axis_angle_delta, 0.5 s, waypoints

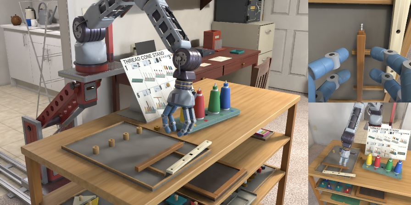R 871 -186 86, 0 -20 -98, 100 4 -1, 30, tips 18 -23 146, 18 23 147, -18 23 146, -18 -23 147. Base. Camera 1521 -1093 564, -61 73 -32, 77 64 0

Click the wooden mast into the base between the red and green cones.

position: 0.3 -0.8 -5.7; rotation: -0.18 -0.10 -0.98 2.6; gripper: 2.9; thumb: 0.0 0.0 0.0; index: 0.0 0.0 0.0; middle: 0.0 0.0 0.0; ring: 0.0 0.0 0.0
base: 0.0 0.0 0.0
